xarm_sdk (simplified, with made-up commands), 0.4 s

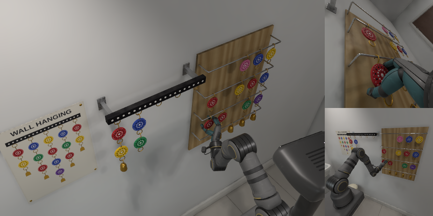R 598 -133 1027, 100 1 -1, 1 -76 65, 37, tips 13 11 105, 18 63 106, 3 58 106. Base. Camera -203 653 2167, 60 -40 -69, -55 -84 1
arm.set_servo_cartesian([598.0, -132.7, 1026.8, 90.7, -49.8, 89.8])
arm.set_gripper_position(394)
arm.move_thumb(12.7, 10.6, 104.7)
arm.move_index(18.4, 62.7, 105.8)
arm.move_middle(3.1, 58.4, 105.5)
base.move(0.0, 0.0, 0.0)

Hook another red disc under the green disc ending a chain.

arm.set_servo_cartesian([591.3, -132.2, 1036.6, 90.7, -49.7, 89.8])
arm.set_gripper_position(230)
arm.move_thumb(12.9, 16.3, 104.1)
arm.move_index(17.1, 59.3, 104.5)
arm.move_middle(3.1, 60.9, 104.5)
base.move(0.1, 0.0, 0.0)
